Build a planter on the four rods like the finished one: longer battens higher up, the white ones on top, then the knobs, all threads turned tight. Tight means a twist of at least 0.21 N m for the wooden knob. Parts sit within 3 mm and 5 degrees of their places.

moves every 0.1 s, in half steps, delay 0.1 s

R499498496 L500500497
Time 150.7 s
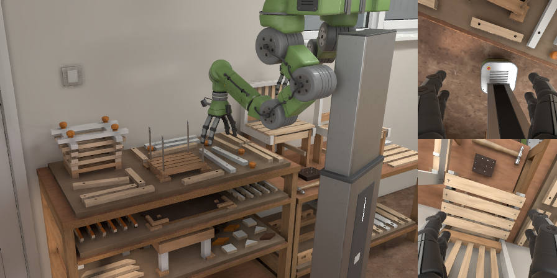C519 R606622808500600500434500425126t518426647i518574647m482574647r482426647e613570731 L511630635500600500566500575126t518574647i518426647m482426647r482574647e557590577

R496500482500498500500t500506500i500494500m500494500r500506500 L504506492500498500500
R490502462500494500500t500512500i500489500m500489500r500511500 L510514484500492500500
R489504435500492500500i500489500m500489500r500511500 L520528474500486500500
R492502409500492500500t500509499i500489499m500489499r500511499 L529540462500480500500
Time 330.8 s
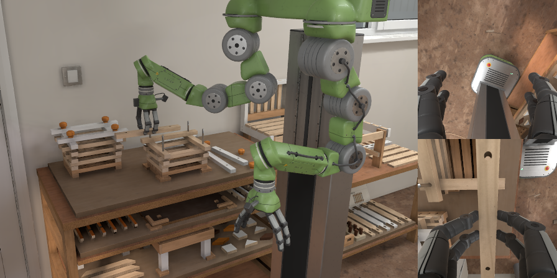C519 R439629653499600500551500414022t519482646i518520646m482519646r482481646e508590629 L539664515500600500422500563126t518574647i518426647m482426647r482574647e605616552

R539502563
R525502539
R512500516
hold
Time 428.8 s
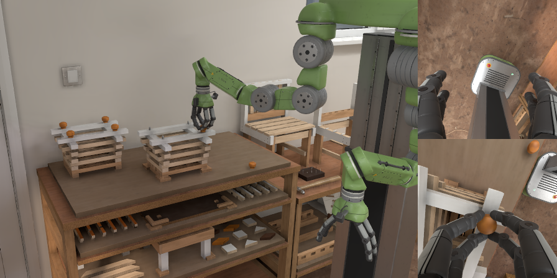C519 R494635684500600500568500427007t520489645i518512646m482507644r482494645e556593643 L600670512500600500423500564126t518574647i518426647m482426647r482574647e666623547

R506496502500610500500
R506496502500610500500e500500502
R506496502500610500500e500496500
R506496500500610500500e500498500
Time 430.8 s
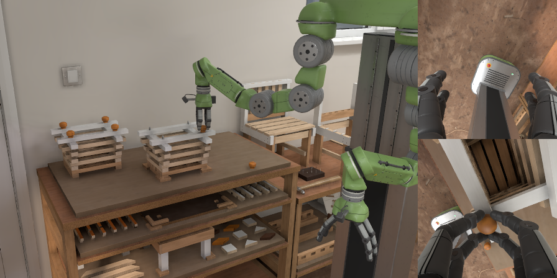C519 R494635684500600500486500599007t520489645i518512646m482507644r482495645e554599644 L600670512500600500423500564126t518574647i518426647m482426647r482574647e667623547

Rt498507497i500486494m500492496r500511495
Rt499507497m500491496r500512494
R500496498500498500500t499504498i500490496m500496498r500506497
Rt499498500i500500499m500505501r500495500
Rt499493501i500506500m500511502r500488501
R500498498500492500500t499493501i500507500m500512502r500487501
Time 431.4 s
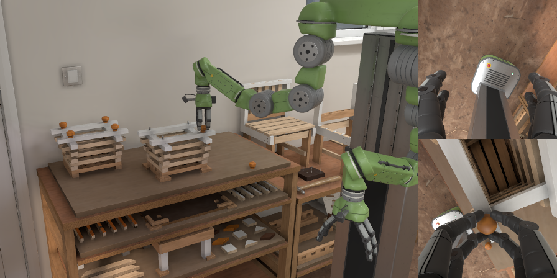C519 R494635685500600500487500599009t520488646i518513646m482508644r482493645e554599644 L600670512500600500423500564126t518574647i518426647m482426647r482574647e667623547

R502498496500464500500t499494501i500507501m500510502r500487502
R502498498500434500500i500504501m500504501r500491501e506484496 Le500502500
R502498498500412500500t500499500i500501500r500498500
R502498500500398500500t500501500r500501500
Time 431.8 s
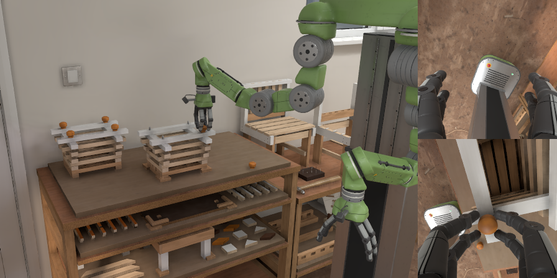C519 R494635684500600500462500593023t519480647i518520647m482520647r482480647e555597644 L600670512500600500423500564126t518574647i518426647m482426647r482574647e667623547

R502498500500392500500t500501500i500499500
R504498500500392500500r500502500
R504498498500392502500
R502498498500392502500e506476496 Le500502500
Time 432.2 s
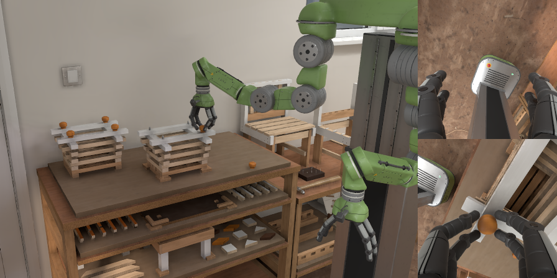C519 R494635684500600500412501548022t519481647i518519646m482519647r482480647e555593643 L600670512500600500423500564126t518574647i518426647m482426647r482574647e667623547

R502498498500392500500
R502496498500392500500
R502498498500392500500
R502498500500390500500
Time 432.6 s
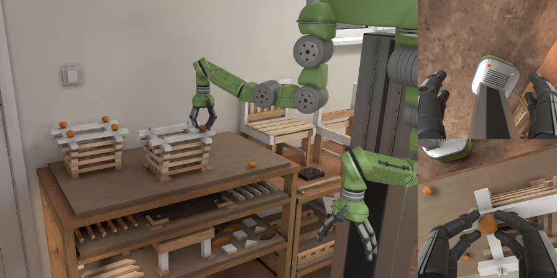C519 R494635684500600500409500460022t519481647i518519647m482519647r482481647e557589642 L600670512500600500423500564126t518574647i518426647m482426647r482574647e666623547

R502498500500392500500
R504498500500392500500
R504498498500392500500
R502498498500390500500
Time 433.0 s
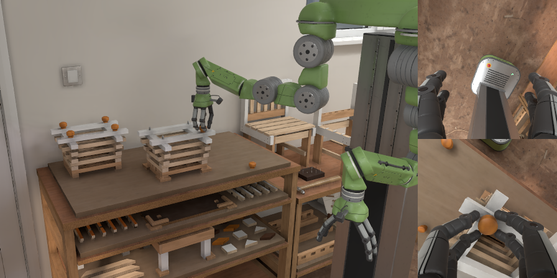C519 R494635684500600500466500406022t519481647i518519647m482519647r482481647e557585642 L600670512500600500423500564126t518574647i518426647m482426647r482574647e666623547

R502498498500392500500e500496498
R502496500500392502500 Le500496500
R502498498500392502500e502504500
R502498498500392500500e500510500 Le500496500
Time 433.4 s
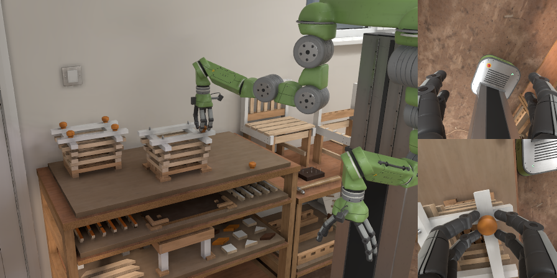C519 R494635684500600500546500411022t519481647i518519647m482519647r482481647e557583642 L600670512500600500423500564126t518574647i518426647m482426647r482574647e666623547

R504500498500390500500
R502496500500390500500e500500500
R504498500500392500500
R502496500500392502500e500500500
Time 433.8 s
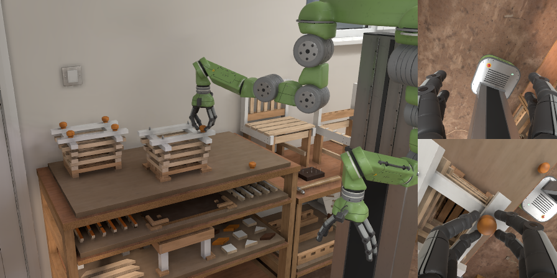C519 R494635684500600500593500463022t519481647i518519647m482519647r482481647e557583642 L600670512500600500423500564126t518574647i518426647m482426647r482574647e667623547

R502498498500392502500e500504500 Le500496500
R502500498500390500500
R502498498500390500500e500500500
R502498498500394500500
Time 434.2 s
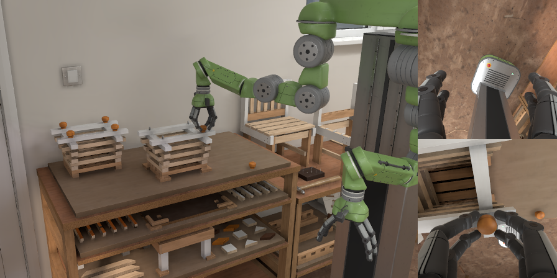C519 R494635684500600500586500551022t519481647i518519647m482519647r482481647e557583642 L600670512500600500423500564126t518574647i518426647m482426647r482574647e667623547

R502498500500404500500
R502496500500418500500e500498500
R502496500500450502500 Le500496500
R502498498e500506500
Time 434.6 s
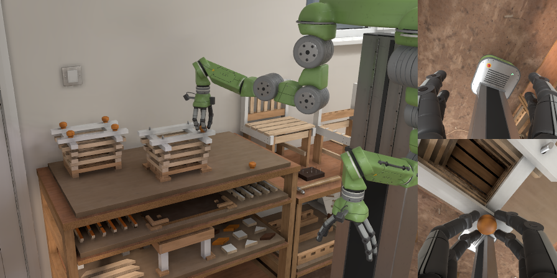C519 R494635684500600500532500595022t519481647i518519647m482519647r482481647e557582642 L600670512500600500423500564126t518574647i518426647m482426647r482574647e666623547

R504498498500498500500e500504500
R504500498e500504500
hold
hold
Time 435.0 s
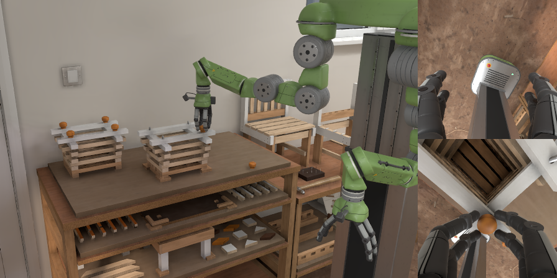C519 R494635684500600500524500597022t519481647i518519647m482519647r482481647e558583642 L600670512500600500423500564126t518574647i518426647m482426647r482574647e666623547

hold
Rt500505500i500495500m500495500r500505500
R502498500500502500500
Rt500505500i500495500m500494500r500505500
Rt500505500i500495500m500494500r500506500
Rt500501500i500494500m500494500r500506500
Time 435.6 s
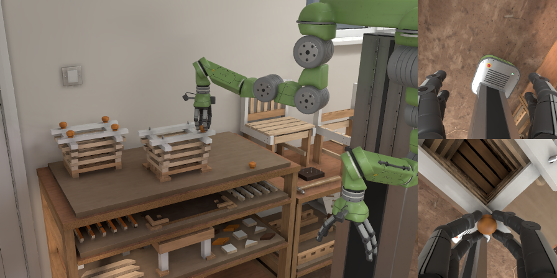C519 R494635684500600500525500597014t519485647i518515647m482516647r482484647e557583642 L600670512500600500423500564126t518574647i518426647m482426647r482574647e666623547

R504498498500502500500i500499500m500494500r500506500
Rm500499499r500507499
R502498498500506500500i500501499m500500499r500508499
R502498498500532500500t500504499i500495498m500494498r500505498
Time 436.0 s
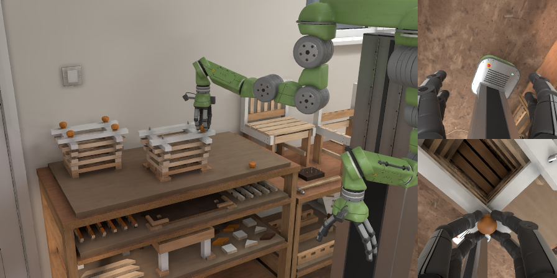C519 R494635684500600500526500597012t519486647i518514647m482512648r482488648e557583642 L600670512500600500423500564126t518574647i518426647m482426647r482574647e666623547

R502498500500564500500t500508497i500487495m500485495r500511495
R504498500502588500500t500510496i500483494m500481493r500514493
R502498500502602502500m500484493
R502498500500608502500t499511495i500484493m500485493r500515492
